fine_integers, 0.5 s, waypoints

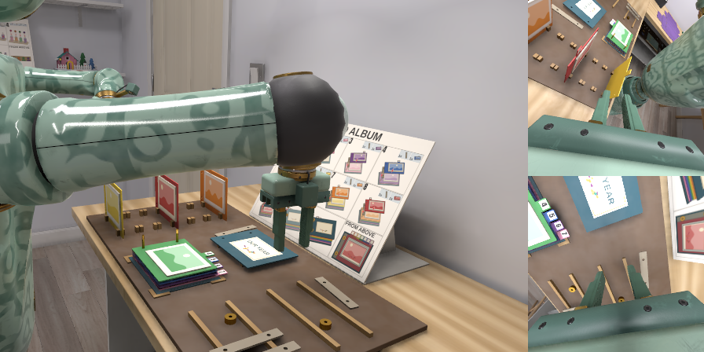R 552 -165 97, 0 0 -100, 100 -8 0, 40. L 384 359 180, -13 -75 -64, -90 -18 40, 22. Camera 111 -741 401, 53 81 -25, 84 -54 5
55244,-16547,9714,-23036,-21334,-76,4039,38387,35895,18043,19039,-13055,4442,2228

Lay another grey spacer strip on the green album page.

60879,-22548,6657,-23376,-21076,-53,4039,37240,37189,16781,17670,-17617,7301,2228
